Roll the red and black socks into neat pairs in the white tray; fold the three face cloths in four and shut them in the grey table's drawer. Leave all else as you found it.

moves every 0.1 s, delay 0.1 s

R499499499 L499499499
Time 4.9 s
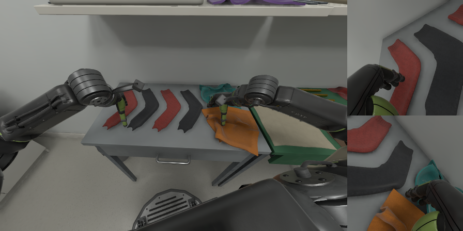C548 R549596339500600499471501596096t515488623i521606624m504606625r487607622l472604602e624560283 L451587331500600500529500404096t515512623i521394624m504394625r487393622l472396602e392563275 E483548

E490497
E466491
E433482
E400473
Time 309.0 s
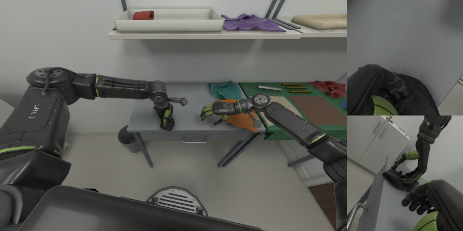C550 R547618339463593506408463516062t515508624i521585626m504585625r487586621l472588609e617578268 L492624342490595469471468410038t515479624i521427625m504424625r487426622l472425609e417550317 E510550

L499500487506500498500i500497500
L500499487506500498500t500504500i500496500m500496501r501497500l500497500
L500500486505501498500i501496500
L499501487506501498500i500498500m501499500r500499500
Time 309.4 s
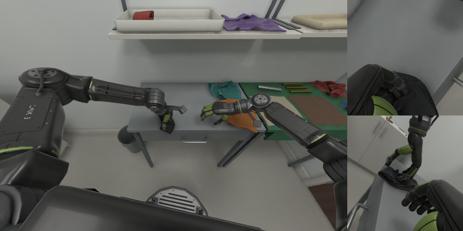C550 R547618340463593506408463516062t515508624i521585626m504585625r487586621l472588609e617578268 L492624337492597478469477408046t515483624i521423625m504420626r488423622l472421609e414549316 E510550

L499501490509501497500
L499502492512500496500i500501500m500501500
L498503494513500495500m500502500
L498504495514500495500l500499500
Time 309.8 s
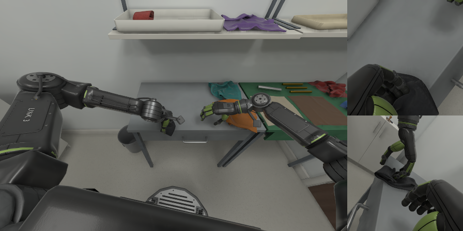C550 R547618340463593506408463516062t515508624i521585626m504585625r487586621l472588609e617578268 L492625334498600494468494405047t515483624i521423625m504420626r487423622l472421609e411553315 E510550

L498504496515500495500m500502500
L499503496515500495500t500501500i500499500r500499500l500499500e495513497
L498503497515500495500e497516496
L499504497516500495500t500502500i500498500m499499499r500498500l500498500
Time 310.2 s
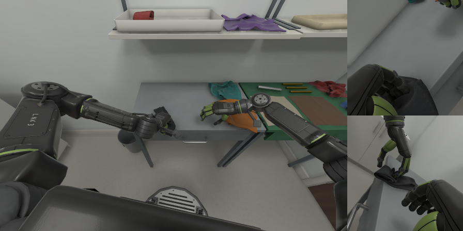C550 R547618340463593506408463516062t515508624i521585626m504585625r487586621l472588609e617578268 L492627334505598517468517407047t515484624i521422625m504422626r487422622l472420610e408559313 E510550

L499505497516500495500
L499504497515500495500t500503500i500497500m499497499r500497500l500497500e500519496
L499504497515500495500i500498500m500498500e502517497
L499504497516500495500t500503500i500497500m500497500r500497500l500497500
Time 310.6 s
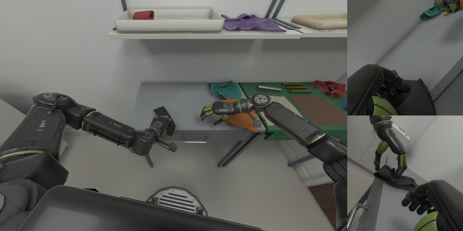C550 R547618340463593506408463516062t515508624i521585626m504585625r487586621l472588609e617578268 L492629334513590541471543415052t515487624i521420625m504419625r487419622l472417610e408568311 E510550

L499505498516500495500m501499501
L499505499514500495500
L500502499509501497500
hold
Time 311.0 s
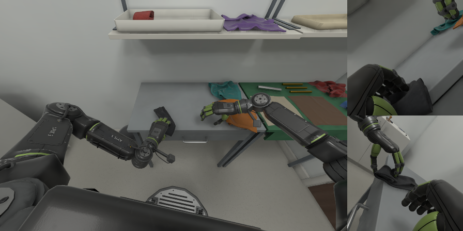C550 R547618340463593506408463516062t515508624i521585626m504585625r487586621l472588609e617579268 L492630334518581555473558423055t515488624i521418625m504418626r487418622l472415610e409576309 E510550

hold
hold
L500501500506500498500
L500503500512500496500t501498500i500501500r500504500l500505500
L500503500512500496500t501494500i500503500m500502500r500506500l500507500
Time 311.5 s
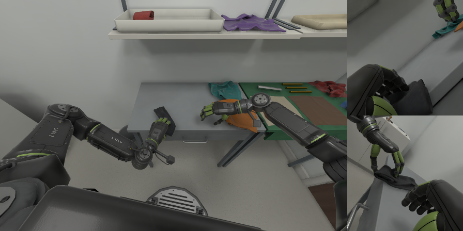C550 R547618340463593506408463516062t515508624i521585626m504585625r487586621l472588609e617579268 L492631334521576562475565429055t515488624i521418625m504418626r487418622l472416610e409579308 E510550

L500501501509500497500t500496500i500504500m500504500r500503500l500503500
L500500501506500497500t500496500i500502500m500502500r500504500l500503500
L500499501504500498500i500504500m500505500r500502500l500501500
L500498501t500497500i500502500m500501500r500504500l500504500
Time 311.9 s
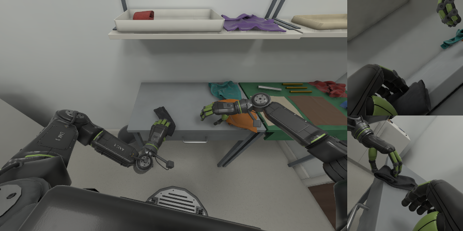C550 R547618340463593506408463516062t515508624i521585626m504585625r487586621l472588609e617579268 L492631335524568569478573435047t515483624i521421625m504421626r487423622l472421610e410582307 E510550

L500497501t500497500i500504500m500505500
L500496501497500501500i500501500m500501500r500504500l500504500
L500495501494500502500t500494499i500503500m500503499r500504500l501503500
L501494501492500503500t500497500i500504500m500504500r500502500
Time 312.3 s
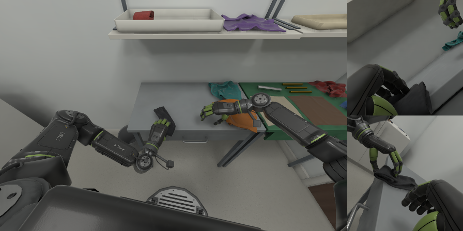C550 R547618340463593506408463516062t515508624i521585626m504585625r487586621l472588609e617579268 L493630336523571567477570433040t515480624i521425625m504425625r487428622l472426610e410580308 E510550

L501493502490500504500i500501500m500502500r500503500l500503500
L500493501488500504500t500494500i500503500m500503500r500503500l500503500
L500493502488500504500t500492499i500504500m500503500r500504500l500504500
L500494502491500503500m500503499
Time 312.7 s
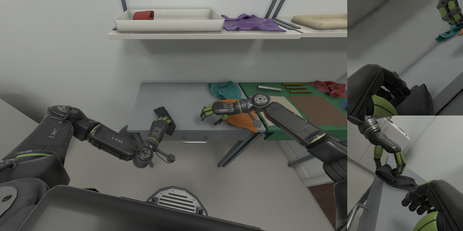C550 R547618340463593506408463516062t515508624i521585626m504585625r487586621l472588609e617579268 L493628337518582554473557422030t515473624i521429625m504429625r487431622l472429610e408574309 E510550

L501495501494500502500t500494499i500504500m500504500r500503500l500503500
L501497501497500501500i500504499r500503500l500503500
L501498501t500496499m500503499r500503500l500503500
L500499501503500499500t500498500i500503500m500503500r500503500l500503500
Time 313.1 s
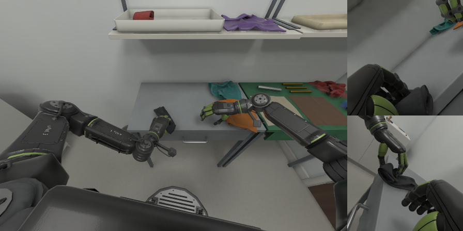C550 R547618340463593506408463516062t515508624i521585626m504585625r487586621l472588609e617579268 L493627337516586549472552419021t515468623i521433625m505432625r487434622l472432610e407572309 E510550

L500499500505500498500e501503500
L499499499504500499500t500499500r500502500l500502500
Lt500497500i500502500m500502500r500503500l500503500
Li500503499m500503499
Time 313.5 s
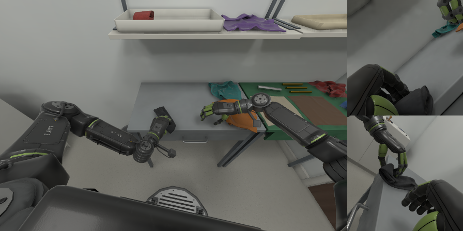C550 R547618340463593506408463516062t515508624i521585626m504585625r487586621l472588609e617579268 L493627337518583553473556422017t515467623i521435625m505435625r487437622l472435610e408573309 E510550

Lt500497499
Lt500497499i500503499m500503499r500502500l500502500
Li500502500
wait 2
Lt500498500
hold
Li500502500r500501500l500501500
Lt500497499m500501500
L500499500499500500500
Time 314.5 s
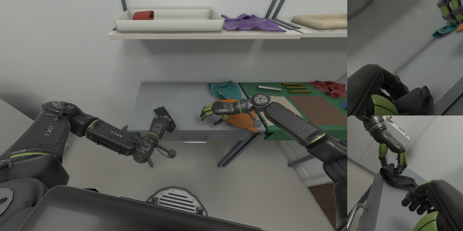C550 R547618340463593506408463516062t515508624i521585626m504585625r487586621l472588609e617579268 L493627337518583553473556422010t516463623i521439625m505438624r487441622l472439610e408573309 E510550

L501497501494500502500i500502499m500502500r500501500l500501500
L501494502488500504500
L501493502485500505500
L501493502485500505500e501478506
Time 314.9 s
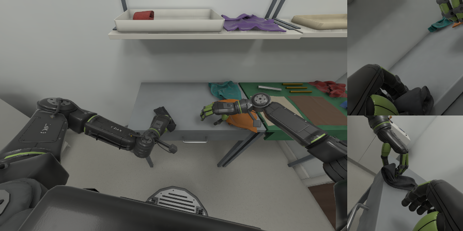C550 R547618340463593506408463516062t515508624i521585626m504585625r487586621l472588609e617579268 L493626338513591540470542414009t516463622i521439624m505439624r487442622l472440610e407568311 E510550

L501494502485500505500e503476507
L500494502485500505500
L500494502485499505500
L501495502485498505500
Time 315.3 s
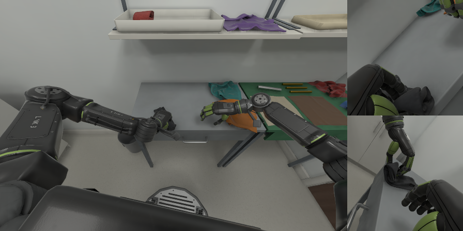C550 R547618340463593506408463516062t515508624i521585626m504585625r487586621l472588609e617579268 L493624338506598519469520407009t516463622i521439624m505439624r487442622l472440610e409559313 E510550

L501495502485497505500
L500495503486496504500
L500496503486494503500
L500496503486492503500
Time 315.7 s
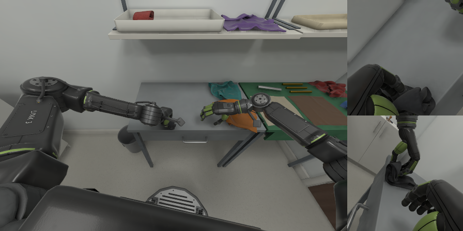C550 R547618340463593506408463516062t515508624i521585626m504585625r487586621l472588609e617579268 L493623339499600498474498404009t516463622i521439624m505439624r487442622l472440610e412554315 E510550

L499496503487491503500e512490506
L499497503487492503500
L499498503487492502500
L499498503487491502500
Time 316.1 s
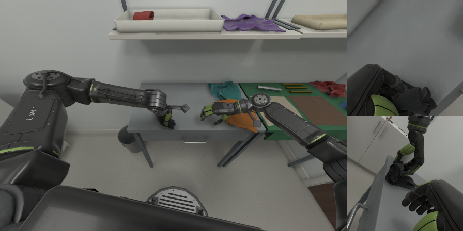C550 R547618340463593506408463516062t515508624i521585626m504585625r487586621l472588609e617579268 L493622340497597478487477404009t516463622i521439624m505439624r487442622l472440610e416551317 E510550

L499498504487491502500
L499499504487492501500
L498499504487492500500
L497500504487492500500
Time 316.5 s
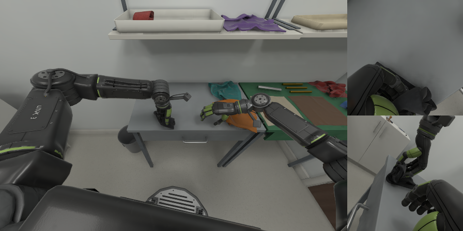C550 R547618339463593506408463516062t515508624i521585626m504585625r487586621l472588609e617579268 L493621341500591458499458409008t515463622i521439624m505439624r487442622l472440610e419551318 E510550

L498500505487492499500
L498500505486492499500
L497500505486492499500
L496500505487491498500
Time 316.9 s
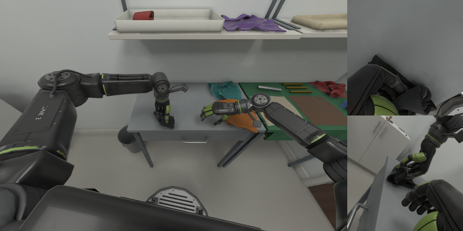C550 R547618339463593506408463516062t515508624i521585626m504585625r487586621l472588609e617579268 L492621343507580441509440420008t515463622i521439624m505439624r487442622l472440610e422554319 E510550

L495501505488491498500
L496500506489491498500
L495501506490489498500
L495501506493487498500e500504500
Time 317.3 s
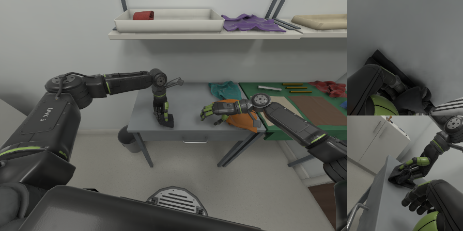C550 R547618339463593506408463516062t515508624i521585626m504585625r487586621l472588609e617579268 L491621345519569430518427434008t515463622i521439624m505439624r487442622l472440610e423557319 E510550

L494502505495485498500e496501499
L495504504497485499500
L496503503499491499500
L498500501500497500500
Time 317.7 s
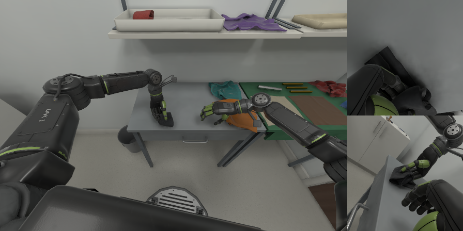C550 R547618339463593506408463516062t515508624i521585626m504585625r487586621l472588609e618578268 L490622347534564431528423442008t515463622i521439624m505439624r487442622l472440610e421557319 E510550

hold
hold
hold
hold
L498500502
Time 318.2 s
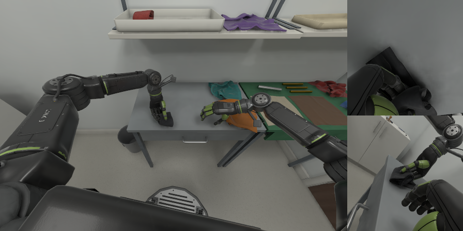C550 R547618339463593506408463516062t515508624i521585626m504585625r487586621l472588609e617578268 L490622347533565431529424442008t515463622i521439624m505439624r487442622l472440610e421557319 E510550

L497502505501500500500
L497501505506500502500
L497500504511500505500
L498498503513500507500t500500501i500501500r500499500l500499500
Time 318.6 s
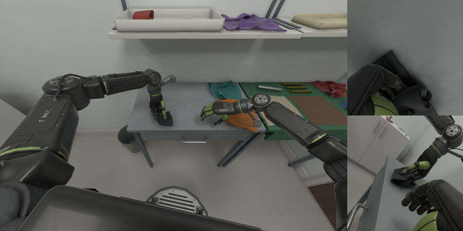C550 R547618339463593506408463516062t515508624i521585626m504585625r487586621l472588609e617578268 L489624350531571437531430436008t515463622i521439624m505439624r487442622l472440610e420556318 E510550

L499498501514500507500t500504502i500498501m499498501r500496500l500496500
L499498501515500507500t500507502i500497501m499497501r500494500l500494500
L499497501515500507500t500508501i500495501m500495501r500493500l500493500
L499497500514500507500t500507500i500497500
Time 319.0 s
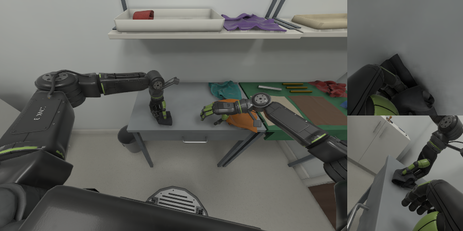C550 R547618339463593506408463516062t515508624i521585626m504585625r487586621l472588609e617578268 L488624352522586454538449423018t515469624i521436625m504436625r487436622l472435610e419552318 E510550

L499498500514500507500t500505500i500496500m500496500r500495500l500495500
L499498500514500507500
L499498501514500507500t500504500i500496500m500496500r500496499l500495500
L499498501512500506500e506492502
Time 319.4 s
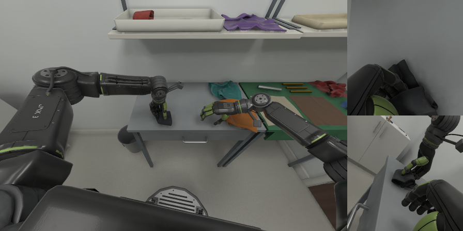C550 R547618339463593506408463516062t515508624i521585626m504585625r487586621l472588609e617578268 L487623353513595473542470414027t515474624i521432625m504432625r487431622l472429610e421550319 E510550

L499498500510500505500
L500498500506500503500
L500500499502500501500
hold
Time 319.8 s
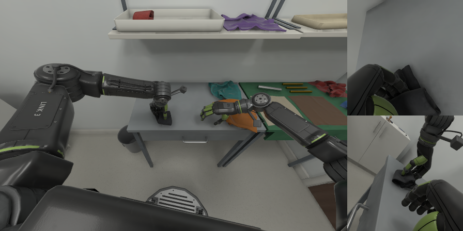C550 R547618339463593506408463516062t515508624i521585626m504585625r487586621l472588609e617578268 L487623354508598482543481412031t515476624i521430625m504430626r487430621l472427610e423548320 E510550

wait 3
L499499499
hold
hold
L499499499
hold
hold
L501499501502506501500t500502500i500497500m500498500r500498500l500498500
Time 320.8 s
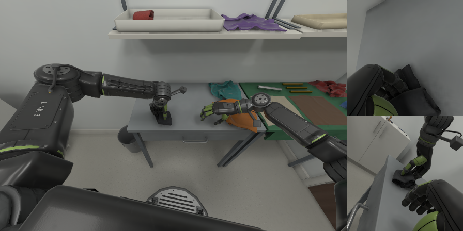C550 R547618339463593506408463516062t515508624i521585626m504585625r487586621l472588609e617578268 L487623354508598482543480412031t515476624i521430625m504430626r487430621l472427610e422548319 E510550

L502499502503512501500t500505500i500495500m500495500r500495500l500496500
L502499502504514501500
L502498502505514502500t500504500i500497500l501497499
L502497500508510503500
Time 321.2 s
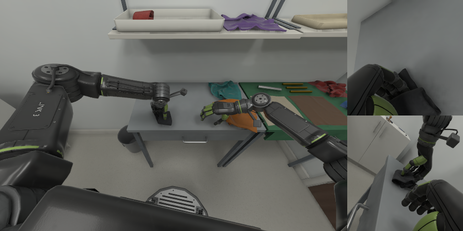C550 R547618339463593506408463516062t515508624i521585626m504585625r487586621l472588609e617578268 L488623355504599486528485405040t515480624i521426625m504426626r487425621l472424610e421548319 E510550

L501496499512505503500l500499500
L501495497515502503500
L500495496515501503500t500501500i500499500m500499500r500499500l500499500
L500495496515500503500e509498503
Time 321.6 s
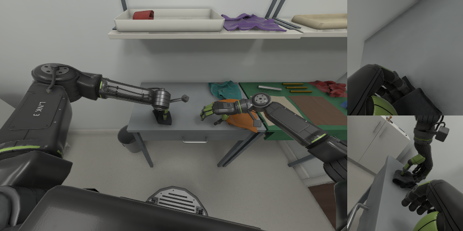C550 R547618339463593506408463516062t515508624i521585626m504585625r487586621l472588609e617578268 L488622355499600504521504402042t515482624i521425625m504425626r487425621l472422609e422548319 E510550

L500496496515500503500t500502500i500498500m500498500r500498500l500498500
L500495497516500503500
L500496496515500503500t500499500i500501500m500500499r501500500l500501500
L500497496511500503500
